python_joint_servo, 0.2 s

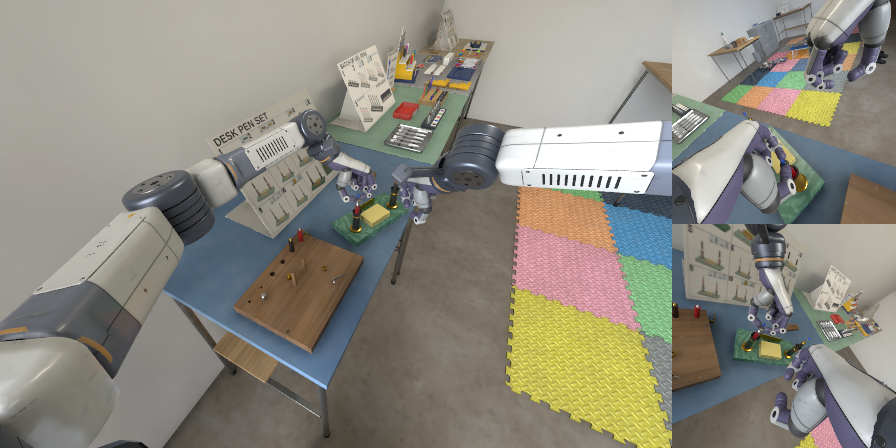R joints 114 28 -119 99 76 -45 57, 602 -51 951, 0 0 -100, 91 40 0, 10, tips 18 29 107, 17 65 108, 6 43 74, -10 41 66, -22 39 60. L joints 79 21 -74 49 108 -68 -30, 682 72 900, -25 -17 -95, -55 83 -1, 3, tips 18 -33 106, 18 -58 108, 7 -45 63, -10 -43 56, -22 -42 51. Torso joints 632. Head 12 44. Camera 131 17 1347, 71 15 -69, 20 -98 0
right.servo_j([1.989, 0.486, -2.083, 1.736, 1.333, -0.780, 1.001])
right.gripper.move(0.010)
right.move_thumb(0.018, 0.029, 0.107)
right.move_index(0.017, 0.065, 0.108)
right.move_middle(0.006, 0.043, 0.074)
right.move_ring(-0.010, 0.041, 0.066)
right.move_little(-0.022, 0.039, 0.060)
left.servo_j([1.378, 0.360, -1.294, 0.853, 1.885, -1.183, -0.529])
left.gripper.move(0.003)
left.move_thumb(0.018, -0.033, 0.106)
left.move_index(0.018, -0.058, 0.108)
left.move_middle(0.007, -0.045, 0.063)
left.move_ring(-0.010, -0.043, 0.056)
left.move_little(-0.022, -0.042, 0.051)
torso.move(0.632)
head.move(0.206, 0.763)

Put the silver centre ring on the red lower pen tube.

right.move_index(0.018, 0.066, 0.108)
right.move_little(-0.021, 0.039, 0.060)
left.servo_j([1.374, 0.356, -1.291, 0.841, 1.888, -1.189, -0.536])
left.gripper.move(0.000)
left.move_thumb(0.018, -0.037, 0.104)
left.move_index(0.019, -0.052, 0.105)
left.move_little(-0.022, -0.042, 0.050)
